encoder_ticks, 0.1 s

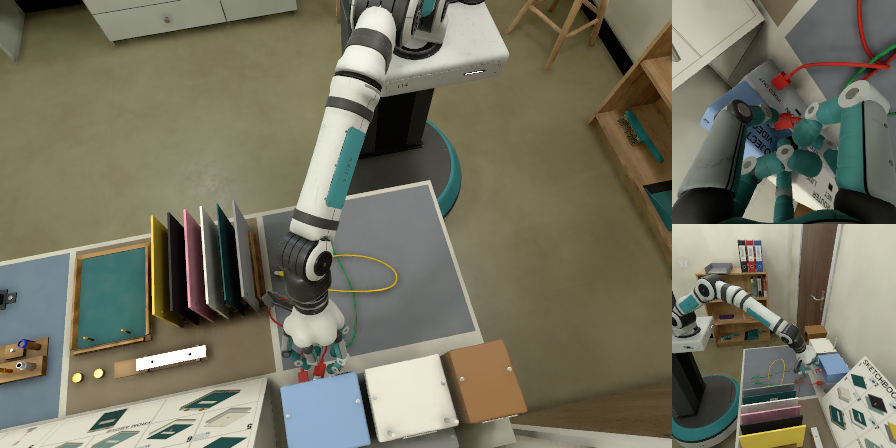R joints 32 49 69 -156 -34 46, 767 -370 103, 54 -7 -84, 8 100 -3, 40, tips 0 -23 145, 26 -8 108, 21 30 147, -14 20 147, 20 7 93. Torso joints 554. Base. Camera 859 -324 927, -40 4 -91, 19 98 -4
2409,2601,2829,272,1661,2567,40,0,-23,145,26,-8,108,21,30,147,-14,20,147,20,7,93,554,0,0,2048

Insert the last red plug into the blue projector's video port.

2402,2575,2906,326,1774,2500,40,0,-23,145,26,-8,109,21,29,147,-15,20,147,20,6,93,554,0,0,2048
